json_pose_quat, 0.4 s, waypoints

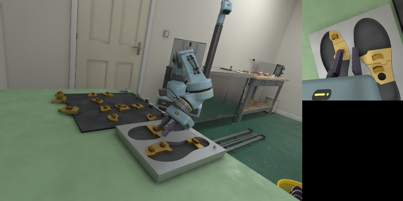R 828 81 73, 48 -47 -74, -69 -72 0, 25. Camera 1356 172 336, -92 -25 -31, -31 94 17
{"arm": {"position": [0.828, 0.081, 0.073], "rotation": [0.136, 0.865, -0.348, 0.335], "gripper": 0.025}}

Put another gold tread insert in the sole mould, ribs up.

{"arm": {"position": [0.721, 0.026, 0.080], "rotation": [0.220, 0.761, -0.516, 0.326], "gripper": 0.031}}
